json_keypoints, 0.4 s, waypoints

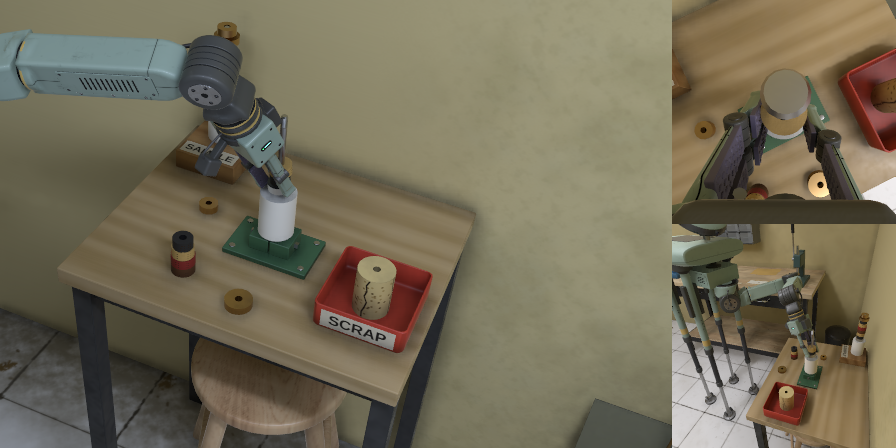R 764 -64 144, 48 -9 -87, -19 -98 0, 33. Camera -56 -686 920, 66 41 -64, 59 -80 10
{"arm": {"points": [707.0, -53.2, 249.1, 769.2, -38.5, 144.2, 759.1, -90.4, 144.3]}}

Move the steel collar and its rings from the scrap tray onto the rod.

{"arm": {"points": [707.3, -53.2, 248.2, 770.3, -33.0, 143.1, 758.1, -95.9, 143.3]}}
